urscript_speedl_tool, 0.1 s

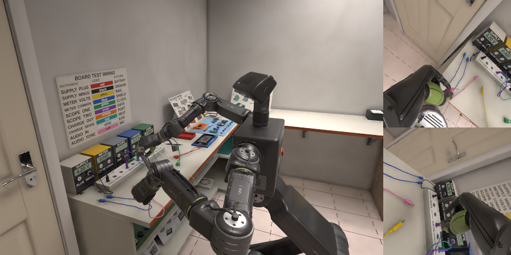R -263 519 1108, -46 83 33, -83 -27 -48, 10, tips 15 29 124, 15 65 126, 6 44 74, -10 41 66, -21 40 59. L -187 520 812, 5 54 84, 79 -53 30, 2, tips 14 -34 125, 16 -56 125, 7 -45 63, -10 -42 57, -22 -42 51. Base. Camera 665, -1 32 95, 100 2 0

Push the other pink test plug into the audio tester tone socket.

speedl(in_tool([0.056, 0.106, 0.050, -0.13, -0.31, -0.77]), a=5) # right
rq_move(227) # right
set_thumb([0.000, 0.000, 0.000]) # right
set_index([0.000, 0.000, 0.000]) # right
set_middle([0.000, 0.000, 0.000]) # right
set_ring([0.000, 0.000, 0.000]) # right
set_little([0.000, 0.000, 0.000]) # right
speedl(in_tool([0.000, 0.000, 0.000, 0.00, 0.00, 0.00]), a=5) # left
rq_move(255) # left
set_thumb([0.000, 0.000, 0.000]) # left
set_index([0.000, 0.000, 0.000]) # left
set_middle([0.000, 0.000, 0.000]) # left
set_ring([0.000, 0.000, 0.000]) # left
set_little([0.000, 0.000, 0.000]) # left
set_base([0.000, 0.000, 0.00])
